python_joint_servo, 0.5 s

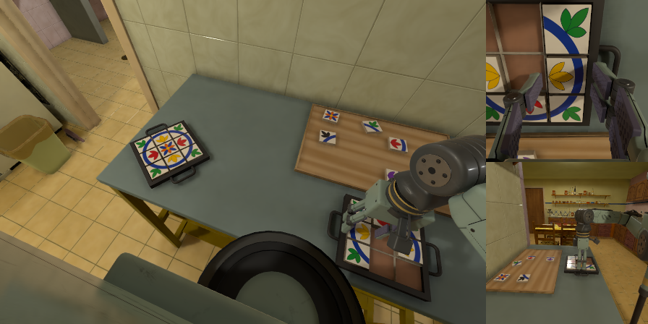R joints 109 97 -76 142 105 -92 35, 458 -175 45, 0 0 -100, 2 100 0, 58. Torso joints 590. Base. Head 20 55. Camera 224 25 511, 54 20 -82, 35 -94 0
arm.servo_j([1.908, 1.700, -1.330, 2.479, 1.839, -1.613, 0.612])
arm.gripper.move(0.058)
torso.move(0.590)
base.move(0.000, 0.000, 0.000)
head.move(0.355, 0.960)

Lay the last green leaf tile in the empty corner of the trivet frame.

arm.servo_j([1.669, 1.717, -1.310, 2.242, 1.849, -1.677, 0.193])
torso.move(0.589)
